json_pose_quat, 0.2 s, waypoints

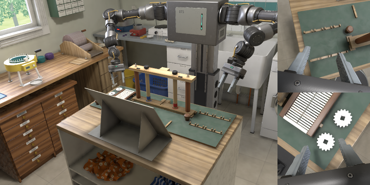R 454 -391 72, 31 33 -89, 72 -69 0, 60. L 479 369 210, 48 -22 -85, -41 -91 0, 56. Base. Camera 1664 754 826, -69 -56 -46, -59 80 -8
{"right": {"position": [0.454, -0.391, 0.072], "rotation": [0.091, -0.894, -0.384, -0.214], "gripper": 0.060}, "left": {"position": [0.479, 0.369, 0.210], "rotation": [0.057, 0.940, -0.203, 0.269], "gripper": 0.056}, "base": [0.000, 0.000, 0.000]}

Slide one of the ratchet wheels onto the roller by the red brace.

{"right": {"position": [0.461, -0.387, 0.046], "rotation": [0.094, -0.891, -0.391, -0.212]}, "left": {"position": [0.480, 0.369, 0.210]}}
